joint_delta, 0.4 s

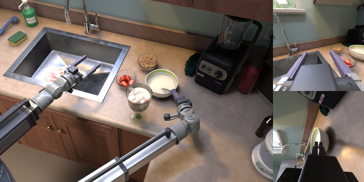R joints -8 209 209 69 -68 0, 919 163 995, 25 91 -33, 5 -35 -93, 3. L joints 27 4 4 -2 -3 2, 626 464 1061, 89 46 -5, 46 -89 0, 80. Torso joints 584. Camera 387 -485 2013, 29 56 -78, 89 -45 1

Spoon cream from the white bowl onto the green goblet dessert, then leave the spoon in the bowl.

R500501501500495499497
